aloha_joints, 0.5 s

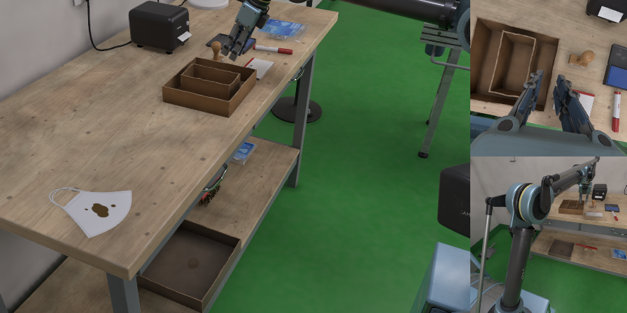R joints -76 32 90 6 67 -17, 447 882 759, -2 40 -92, 100 4 0, 30. Camera -763 350 1345, 74 31 -59, 41 -91 3
[-1.332, 0.555, 1.573, 0.108, 1.176, -0.299, 0.25]

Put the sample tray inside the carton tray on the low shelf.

[-1.322, 0.585, 1.545, 0.085, 1.243, -0.299, 0.25]
